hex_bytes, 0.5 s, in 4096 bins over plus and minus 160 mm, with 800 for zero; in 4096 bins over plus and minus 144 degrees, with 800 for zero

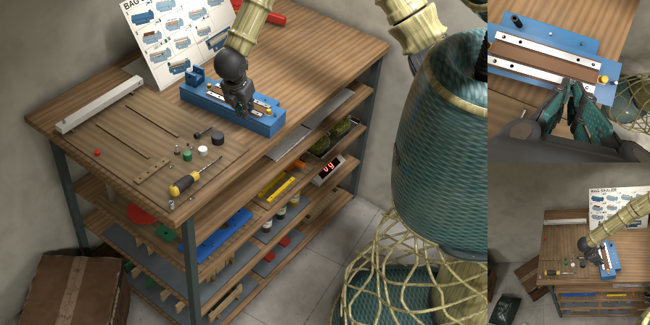R 9 1194 1441, 17 93 33, 83 4 -55, 8. Base. Camera 1276, 0 70 71, 100 0 0

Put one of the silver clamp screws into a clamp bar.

7ED80982F800800800FEF800800800
